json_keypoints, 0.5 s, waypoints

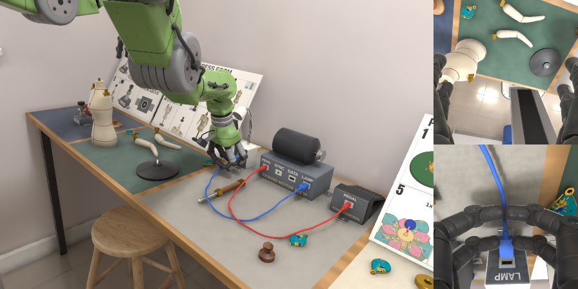R 562 -125 19, 23 -6 -97, 29 96 1, 0, tips 19 -8 131, 18 6 131, -18 14 130, -18 -14 130. L 550 200 301, 0 0 -100, 0 -100 0, 126, tips 18 74 147, 18 -74 147, -18 -74 147, -18 74 147. Base. Camera -193 -499 434, 81 45 -38, 50 -86 6
{"right": {"points": [533.7, -117.0, 135.9, 558.9, -134.3, 19.4, 564.6, -115.2, 19.5], "thumb": [18.8, -7.9, 131.0], "index": [18.4, 5.9, 130.8], "middle": [-18.4, 13.8, 129.7], "ring": [-18.4, -14.2, 129.6]}, "left": {"points": [550.2, 200.1, 421.0, 550.2, 126.8, 301.2, 550.2, 272.9, 300.8], "thumb": [18.4, 74.0, 146.6], "index": [18.4, -74.1, 146.5], "middle": [-18.4, -74.1, 146.5], "ring": [-18.4, 74.1, 146.5]}, "base": [0.0, 0.0, 0.000]}

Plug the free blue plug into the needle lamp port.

{"right": {"points": [541.7, -119.2, 135.8, 567.1, -136.5, 19.4, 572.9, -117.3, 19.5], "thumb": [18.7, 1.5, 124.4], "index": [18.4, -7.9, 121.6], "middle": [-18.4, 1.3, 123.2], "ring": [-18.4, -2.1, 123.0]}, "left": {"points": [550.1, 199.0, 421.3, 549.8, 126.2, 301.2, 549.8, 272.3, 301.5]}, "base": [-0.3, 0.5, 0.000]}
